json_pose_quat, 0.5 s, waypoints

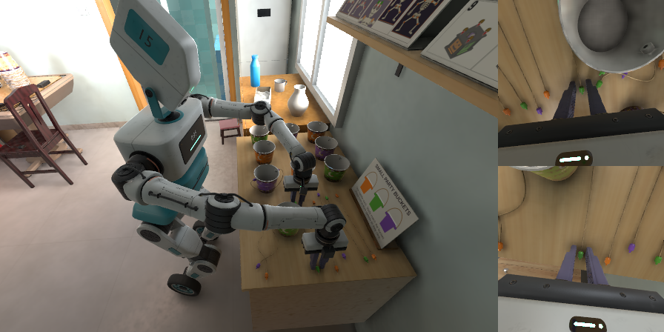R 639 -236 17, 2 -5 -100, 95 30 0, 22. L 552 20 15, -2 5 -100, -97 -23 0, 23. Base. Camera 507 -621 799, -18 72 -67, 98 21 -4
{"right": {"position": [0.639, -0.236, 0.017], "rotation": [0.022, 0.591, 0.806, -0.016], "gripper": 0.022}, "left": {"position": [0.552, 0.020, 0.015], "rotation": [0.015, -0.785, 0.619, 0.023], "gripper": 0.023}, "base": [0.000, 0.000, 0.000]}

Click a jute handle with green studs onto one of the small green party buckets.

{"right": {"position": [0.639, -0.236, 0.015], "gripper": 0.000}, "left": {"position": [0.552, 0.020, 0.013], "rotation": [0.015, -0.785, 0.619, 0.020], "gripper": 0.000}}
